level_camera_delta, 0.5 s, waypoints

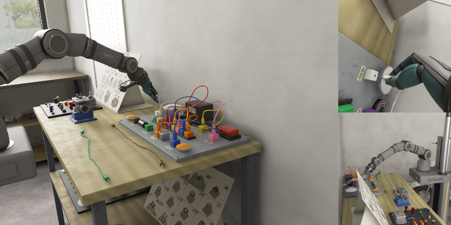R -70 293 1292, 53 85 -4, 8 0 100, 0, tips 14 30 105, 13 48 107, 5 38 52. Base. Camera 378, -2 26 96, 100 6 0

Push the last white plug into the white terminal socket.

R500502500500500500499t501508498i502491497m500500502 B500500500
